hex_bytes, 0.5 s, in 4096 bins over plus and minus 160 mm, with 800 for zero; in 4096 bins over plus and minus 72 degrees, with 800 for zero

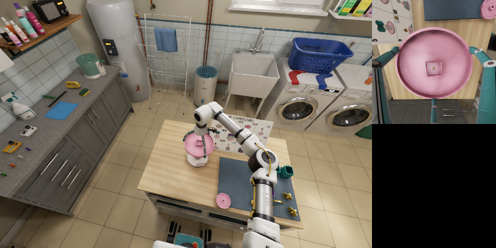R 86 897 550, 0 100 0, -68 0 -73, 175, tips 0 -103 194, 89 52 195, -90 52 194. Base. Camera 1110, 0 78 62, 100 0 0

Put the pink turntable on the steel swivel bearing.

80A7F987E800800800000800800800800800800800800800800800800
